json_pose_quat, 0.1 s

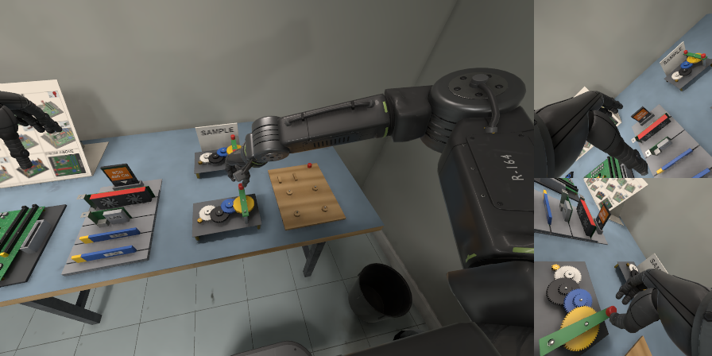R 522 -25 111, 0 0 -100, 83 56 0, 22, tips 13 22 104, 20 57 105, 5 57 105, -8 33 51, -17 33 46. L 500 305 303, 0 0 -100, -100 0 0, 81, tips 13 10 103, 18 -89 104, 3 -90 105, -11 -90 102, -24 -88 86. Base. Head -12 47. Camera 131 -16 533, 66 -14 -73, -21 -98 0
{"right": {"position": [0.522, -0.025, 0.111], "rotation": [0.000, -0.468, -0.884, 0.000], "gripper": 0.022, "thumb": [0.013, 0.022, 0.104], "index": [0.020, 0.057, 0.105], "middle": [0.005, 0.057, 0.105], "ring": [-0.008, 0.033, 0.051], "little": [-0.017, 0.033, 0.046]}, "left": {"position": [0.500, 0.305, 0.303], "rotation": [0.001, 0.707, -0.707, 0.000], "gripper": 0.081, "thumb": [0.013, 0.010, 0.103], "index": [0.018, -0.089, 0.104], "middle": [0.003, -0.090, 0.105], "ring": [-0.011, -0.090, 0.102], "little": [-0.024, -0.088, 0.086]}, "base": [0.000, 0.000, 0.000], "head": [-0.209, 0.821]}

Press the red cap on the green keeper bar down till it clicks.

{"right": {"position": [0.532, -0.018, 0.110], "rotation": [0.000, -0.466, -0.885, 0.001], "gripper": 0.023, "thumb": [0.012, 0.021, 0.104], "ring": [-0.008, 0.034, 0.054], "little": [-0.017, 0.032, 0.048]}, "left": {"position": [0.500, 0.305, 0.302]}, "head": [-0.207, 0.819]}
